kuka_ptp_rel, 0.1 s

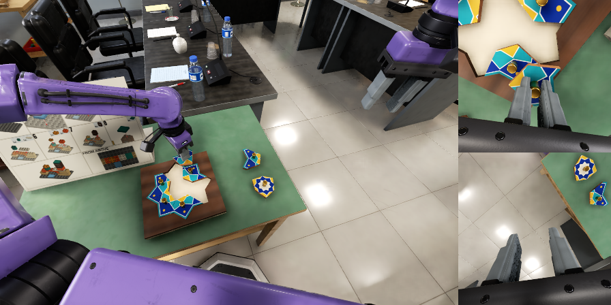R joints 169 17 15 90 12 -100 45, 480 -246 331, 0 0 -100, 0 100 0, 40. L joints 141 47 34 120 -46 -74 33, 438 224 86, 1 -1 -100, 62 78 0, 15. Torso joints 628. Base. Camera 122 13 574, 58 10 -81, 18 -98 0

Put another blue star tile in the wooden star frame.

L: PTP_REL {A1 1.34, A2 2.00, A3 -1.84, A4 1.59, A5 -1.40, A6 -0.14, A7 0.60}
L: GRIP(0.0)
